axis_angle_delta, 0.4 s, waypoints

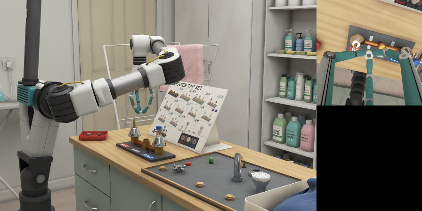R 493 -11 1052, 0 1 -100, -32 -95 -1, 15, tips 0 -15 199, 11 7 199, -11 8 199. Base. Camera -575 -1607 1430, 58 79 -18, 81 -59 -1

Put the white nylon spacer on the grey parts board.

position: 0.6 -17.5 -0.5; rotation: -0.65 0.76 0.06 0.2; gripper: 0.0; thumb: 0.0 1.4 -0.5; index: -2.0 -1.3 -0.9; middle: 2.0 -1.3 -0.9
base: 0.0 0.0 0.0
